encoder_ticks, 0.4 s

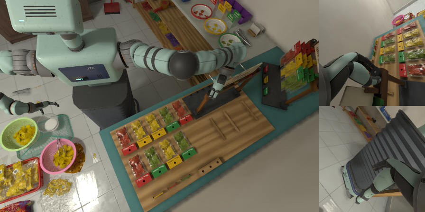R joints -21 96 -44 122 -80 41 41, 63 -378 742, 1 0 -100, -50 87 -1, 81, tips 13 -10 103, 18 89 104, 3 90 105. L joints 126 53 108 98 -58 -124 -103, 257 581 1082, 0 0 -100, -88 47 0, 25, tips 14 -20 105, 17 -60 106, 3 -57 105. Torso joints 250. Base. Camera 580 240 1749, -39 10 -91, 16 99 4
1805,3145,1548,3431,1142,2511,2509,81,13,-10,103,18,89,104,3,90,105,3478,2651,3274,3168,1386,636,871,25,14,-20,105,17,-60,106,3,-57,105,250,0,0,2048

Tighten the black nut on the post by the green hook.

1806,3144,1548,3430,1141,2512,2510,81,13,-10,103,18,89,104,3,90,105,3461,2507,3222,3409,1494,902,1099,30,14,-19,105,17,-62,106,3,-60,105,250,0,0,2048
